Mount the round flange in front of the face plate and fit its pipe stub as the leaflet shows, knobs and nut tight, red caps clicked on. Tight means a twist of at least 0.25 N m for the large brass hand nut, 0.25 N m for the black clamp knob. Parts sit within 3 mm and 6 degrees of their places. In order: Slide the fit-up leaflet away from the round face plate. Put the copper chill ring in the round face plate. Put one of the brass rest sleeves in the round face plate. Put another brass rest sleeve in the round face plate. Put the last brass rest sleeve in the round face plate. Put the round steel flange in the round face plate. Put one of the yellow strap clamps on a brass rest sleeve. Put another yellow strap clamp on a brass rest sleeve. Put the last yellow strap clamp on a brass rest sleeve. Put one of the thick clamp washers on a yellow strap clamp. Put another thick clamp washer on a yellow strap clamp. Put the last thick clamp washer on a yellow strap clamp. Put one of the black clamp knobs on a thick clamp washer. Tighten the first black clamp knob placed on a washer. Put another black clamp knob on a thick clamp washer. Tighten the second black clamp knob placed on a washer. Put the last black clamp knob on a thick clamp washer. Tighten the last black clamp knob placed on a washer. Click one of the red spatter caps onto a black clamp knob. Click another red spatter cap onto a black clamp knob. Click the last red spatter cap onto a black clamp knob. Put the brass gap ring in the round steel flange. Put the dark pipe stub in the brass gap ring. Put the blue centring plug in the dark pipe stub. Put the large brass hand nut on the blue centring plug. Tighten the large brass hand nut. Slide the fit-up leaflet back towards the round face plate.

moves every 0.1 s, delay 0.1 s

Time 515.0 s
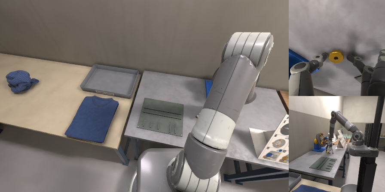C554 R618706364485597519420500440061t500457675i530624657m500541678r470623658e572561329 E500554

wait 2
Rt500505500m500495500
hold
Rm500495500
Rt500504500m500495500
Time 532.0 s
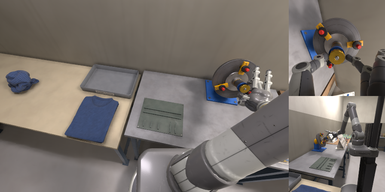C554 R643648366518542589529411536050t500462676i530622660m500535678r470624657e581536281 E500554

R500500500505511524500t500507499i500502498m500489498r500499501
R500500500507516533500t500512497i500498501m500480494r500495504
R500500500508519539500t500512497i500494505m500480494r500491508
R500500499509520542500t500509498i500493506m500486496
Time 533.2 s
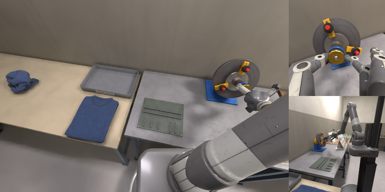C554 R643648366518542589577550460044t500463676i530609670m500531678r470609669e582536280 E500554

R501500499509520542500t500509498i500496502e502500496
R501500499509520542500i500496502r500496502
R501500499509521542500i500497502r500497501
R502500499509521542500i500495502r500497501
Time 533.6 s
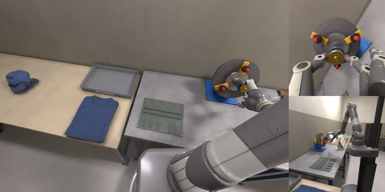C554 R643648366518542589516588455044t500464676i530604672m500530677r470601674e582536279 E500554

R502501499509520542500i500496502r500496502
R502501499508520543500r500496502
R502501499508520543500i500496501r500496502
R501501499508520542500i500497501e502500496
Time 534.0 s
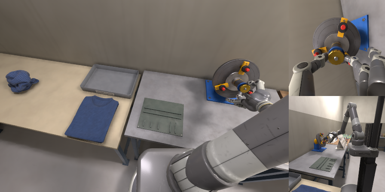C554 R642648366518542589446580473043t500464675i530600674m500531677r470597676e582536279 E500554

R501501498508521542500t500509498i500496501
R502501498509521542500i500497501m500490498
R501501499509520543500i500498501
R501501499509520543500
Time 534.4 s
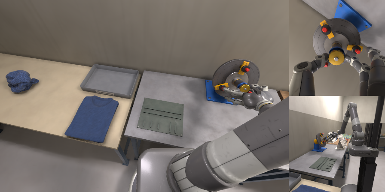C554 R643648366519542589405530506044t500464675i530595676m500531678r470595676e583536278 E500554

R501501499508520542500
R500501499508520542500
R500501499509520542500t500506499m500491498e502500496
R501501499508519541500t500505499
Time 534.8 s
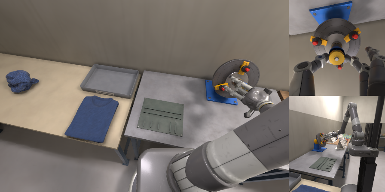C554 R643647366518542589413465535044t500465675i530595676m500532678r470595677e583536277 E500554

R501501499508518539500m500492498
R500501499506513528500t500504499
R500501499502506512500
hold
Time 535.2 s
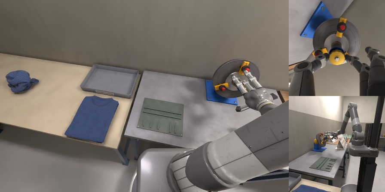C554 R643648366518542589450426545044t500465675i530595676m500533678r470595677e583536277 E500554

Rt500505499m500490497
Rm500489497
Rt500502500m500495499
Rt500499500m500500501
R500500500498497493500t500498500m500502500
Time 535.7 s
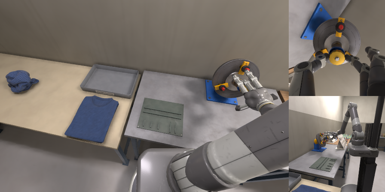C554 R643648366518542589450426545045t500465675i530595676m500534678r470595677e583536277 E500554

R500500500496491481500t500497500m500502500
R500501500494485469500t500496500m500502500
R500501500492482462500t500498500m500502500
R499500500491481459500
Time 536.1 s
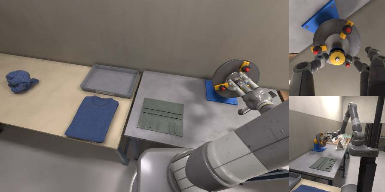C554 R643648366518542589417459537051t500462675i530595676m500537679r470595677e583537278 E500554

R499500501491480458500t500499500i500504498r500504498
R500500501491480458500i500516492r500516491e502500499
R501500500491480457500i500520489r500520488
R500500499491480457500i500518488r500519487
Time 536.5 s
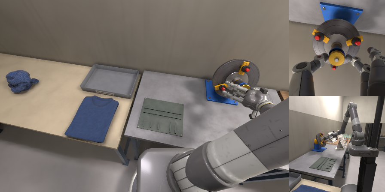C554 R643648366518542589403524508053t500461675i530608669m500537678r470608669e583537278 E500554

R499501500491480458500i500513490r500515489
R500500500492480458500i500510492r500510492
R501500500492480458500
R501500500491480458500t500499501
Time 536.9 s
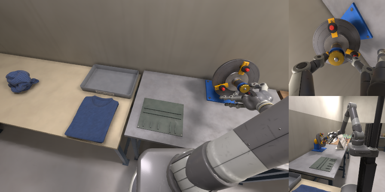C554 R643648366518542589441577476053t500461675i530623659m500537678r470623658e582537279 E500554

R500500500491480458500
R500500500491480458500t500499500i500501499e500500498
R500500500491480458500r500501499
R500500499491480458500i500501499
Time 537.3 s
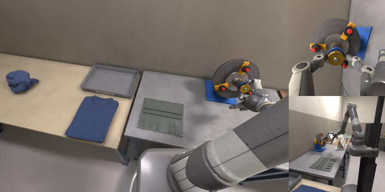C554 R643648366518542589509589456054t500460676i530624658m500537678r470624657e582537279 E500554

R500500500491480458500
R500500500491480458500
R500500500492480459500
R500500499492480458500
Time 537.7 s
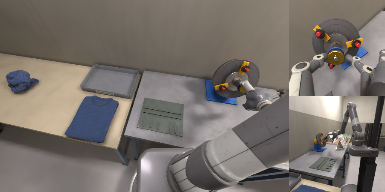C554 R643648366518542589573555459054t500460676i530624657m500537678r470625657e582537280 E500554

R500500500491480458500
R500499501491480458500e499500498
R500499500491480458500
R500499499491480458500
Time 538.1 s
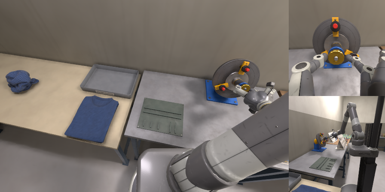C554 R643648366518542589598492484054t500460676i530624657m500537678r470625657e581536280 E500554

R499499500491480458500
R499500501491480458500
R500500500492480458500
R500500500492480459500
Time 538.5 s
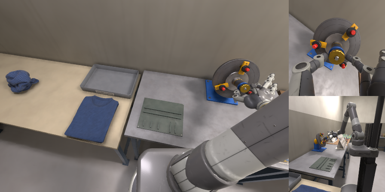C554 R643648366518542589578439513054t500460676i530624657m500537678r470625657e581536281 E500554

R500500500491482461500
R500500500493485467500
R499500500496492482500
R500500500
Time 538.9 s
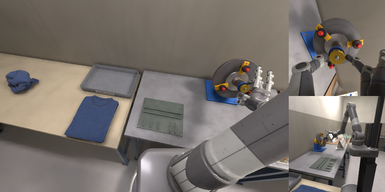C554 R643647366519542589530412536054t500460676i530624657m500537678r470625657e581536282 E500554

R500500500500500500500e503500497
hold
hold
R500500500500500501500t500505500m500495500
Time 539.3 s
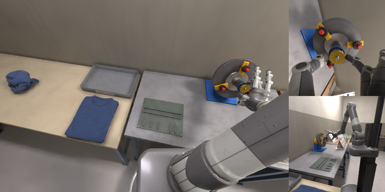C554 R643648366519542589529411536054t500460676i530624657m500537678r470625657e581536281 E500554

R499500500501501503500
R500500500503506512500t500505500
R500500500505511523500m500495499r500499501
R500500500507515533500t500507498i500494505m500487496r500495504
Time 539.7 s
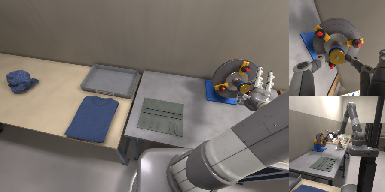C554 R643648366519542589548417529046t500464676i530624657m500534678r470624657e581536281 E500554

R501500500508518540500t500510497i500493506m500482494r500493506
R501501499508520542500t500509498i500492506m500485496r500492506
R500500499509520542500t500510498i500492506m500485497r500492506
R500500499509520542500i500492506r500492506
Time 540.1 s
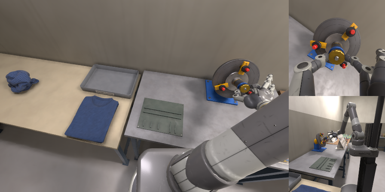C554 R643648366518542589593462499044t500465675i530615664m500532678r470616664e581537281 E500554

R501500499509520542500t500509498i500492505r500492505e502500496
R501500499509520542500t500508498i500492505m500489497r500492505
R501501499509520542500t500506499i500492505m500491498r500492505
R501501499509520542500t500505499i500492505m500494499r500492504
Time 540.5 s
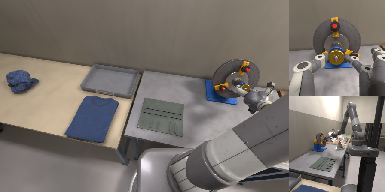C554 R643648366518542589591528469044t500464676i530606671m500531678r470606670e582537280 E500554

R500500499508520542500i500492504m500495499r500493504
R501500500508520542500i500496502
R501500500509521542500i500499500r500499501
R501500499509521542500i500502499m500496499r500501500e502500496
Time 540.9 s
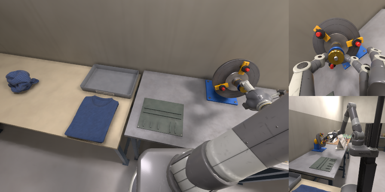C554 R643648366518542589542578454044t500463676i530599674m500531678r470600674e582537280 E500554

R501500499509520543500r500502499
R501501499509520542500i500502499
R501501500508520542500
R501501499508520542500
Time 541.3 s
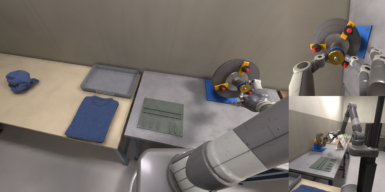C554 R643648366518542589471589464044t500463676i530601673m500531678r470601673e583537279 E500554

R501501499509521542500m500495499
R501501500509521542500i500499500r500499501
R500500500509520543500i500499501r500498501
R500500500509520543500t500506499i500499501e502500496
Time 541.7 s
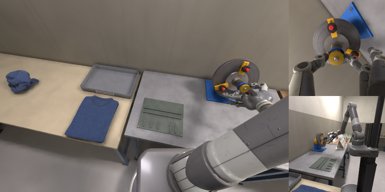C554 R643648366518542589415552493044t500463676i530601673m500531678r470601673e582537279 E500554

R501500500509520542500
R501500500509520542500
R500500500509520542500t500504499i500501499r500501499
R500500500508520542500i500502499m500494499r500503499
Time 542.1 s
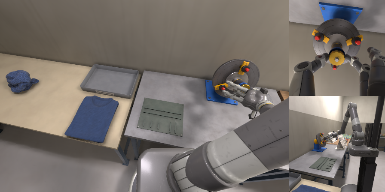C554 R643648366519542589402497522044t500465676i530600674m500533678r470599674e583537278 E500554

R501500500509520542500t500503499i500504498r500504498
R501500500509519541500i500504497m500494499r500505498
R501500500508518539500i500504498r500504498
R501499500505513528500i500503498r500503498
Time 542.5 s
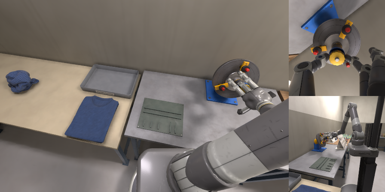C554 R643648366518542589440433544045t500465675i530605671m500533678r470606671e583537278 E500554

R501499500502506512500m500492498r500500499
R501500500t500504499i500498501r500498501
Ri500496502m500491498r500497502
Rt500505499i500495503r500495503
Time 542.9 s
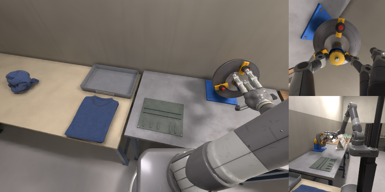C554 R643648366518542589451426545044t500465675i530605671m500533678r470604671e583536278 E500554

Rt500502499i500499501m500496499r500499501
Rt500499500i500503498m500501500r500502498
R501500500499497492500t500498500m500502500r500503498e502501497
R501500500496491481500t500497500m500503500
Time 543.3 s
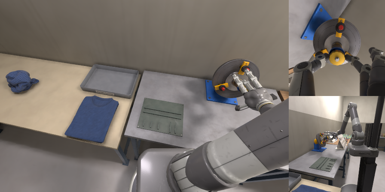C554 R643648366519542589446429545047t500464675i530605671m500535678r470604671e583537277 E500554

R500500500493485470500t500496500m500503500
R499500501492482462500t500497500
R499501500492480458500
R500501500491480458500i500509494r500510494
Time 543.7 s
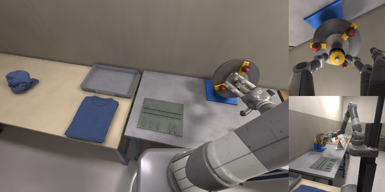C554 R643648366518542589408475531053t500461675i530606670m500537678r470605671e583537278 E500554

R500500500491480458500i500514491r500513491
R499500500491480458500i500514490r500514490
R500500500491480458500i500509493r500510492e501500499
R500500500492480458500i500506495r500507494
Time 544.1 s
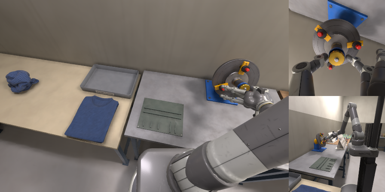C554 R643648366518543589408540499053t500461675i530621660m500537678r470620661e583537278 E500554

R501501499492480458500
R500501500491480458500
R500500500491480458500r500501499
R500500500492480458500
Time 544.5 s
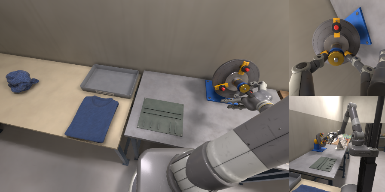C554 R643649366518543589456584469053t500461675i530624657m500537678r470624657e583537279 E500554

R500500500492480458500r500501500
R500500500491480458500
R500500500491480457500t500500501e499500499
R500500499491480457500
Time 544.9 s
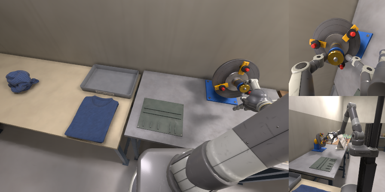C554 R643648366518542589527585454054t500460676i530624657m500537678r470625657e582537280 E500554

R501500499491481458500
R500500500491480459500t500501500
R500499500491480458500
R500499500492480458500
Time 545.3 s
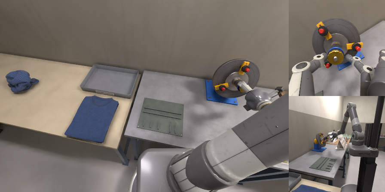C554 R643648366519542589584540463055t500460676i530624657m500537678r470625657e581537280 E500554

R500500500492480458500
R500500500491480458500e501500499
R500500500491480458500
R500499500491480458500
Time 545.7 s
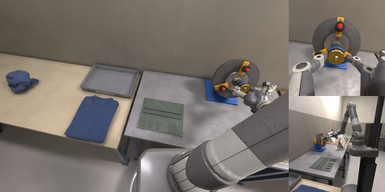C554 R643648366518542589598483488054t500460676i530624657m500537678r470625657e582537281 E500554

R499499501491480458500
R500500500491480458500
R500500500491481459500
R499500500492482461500
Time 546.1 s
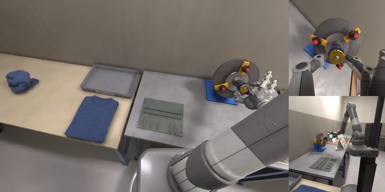C554 R643648366518542589559423524054t500460676i530624657m500537678r470625657e581537282 E500554

R499500500493484467500e501500498
R500500500496491482500
hold
hold
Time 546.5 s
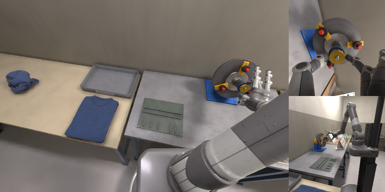C554 R643648366518542589529411536054t500460676i530624657m500537678r470625657e581537281 E500554

Rt500502500m500498500
R500500500500501503500t500504499m500495499
R500500500502506512500t500513497i500496504m500480495r500497502
R500500500505512523500t500503499i500501500m500496499r500499500
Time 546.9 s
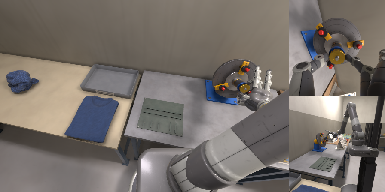C554 R643648366518542589537414534045t500464675i530624658m500533677r470624658e581536281 E500554

R499500500507516533500t500511497i500496503m500483495r500497502
R500500499509519540500t500513497i500494505m500480494r500493506
R500500499509520542500t500514497i500491507m500478494
R500500499509520542500t500515497i500494505m500478494r500492506
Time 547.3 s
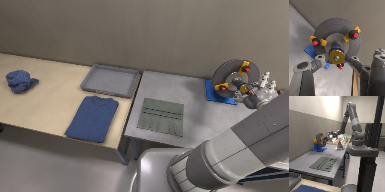C554 R643648366518542589585448507043t500465675i530614666m500531677r470618663e581536281 E500554

R501500499509520542500t500514497i500495503m500480494r500492506
R501500499509520542500t500512497i500498501m500482495r500492505e503500496
R501500500509520542500t500510498i500497502m500487497r500492505
R501500499509521543500t500508498i500494504m500489497r500492505
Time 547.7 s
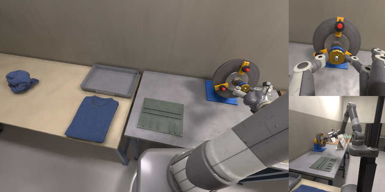C554 R643648366518542589596511475043t500465676i530609669m500531677r470608669e582537280 E500554

R501500500509521543500t500507499m500491498r500492505
R501500500509520542500i500497501r500492505
R501500499509520541500r500494503
R502501500509521542500i500499500m500492498
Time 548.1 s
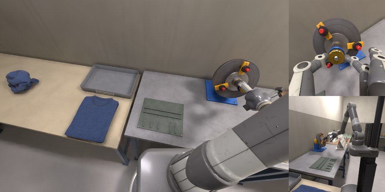C554 R643648366518542589558569456044t500464676i530603672m500531677r470599675e582537280 E500554

R502500500509521542500t500507498i500495503m500493498
R502500499509520542500i500494503r500498501e502500496
R502501499508520542500m500494499r500498501
R502501499508521543500m500493499
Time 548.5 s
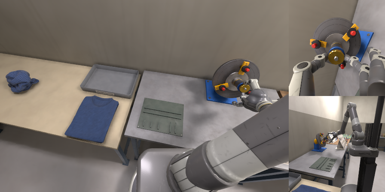C554 R643648367518542589489591459044t500463676i530598675m500531677r470596676e583537279 E500554

R502501499509521543500t500510498i500497501m500491498
R501501499509520542500m500490497r500499500
R501501499508520542500t500509498
R501501499508520542500t500508499m500492498e501500496
